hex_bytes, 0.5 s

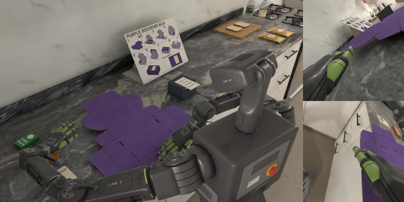R 133 871 854, 1 100 0, -90 0 -44, 29, tips 56 104 74, 27 143 97, 4 154 101, -18 145 97, -39 120 89. L -360 854 885, 17 85 50, -29 53 -80, 28, tips 56 -104 74, 26 -140 101, 4 -153 102, -18 -145 97, -40 -121 88. Base. Camera 1759, 0 57 82, 100 0 0

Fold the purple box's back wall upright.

8008008957F8800805B207FA7FD80080580E7F38008008007FF80C7F080080080080681282A800800800B4C8008008008008008008008008008008008008027FC7F4800800800
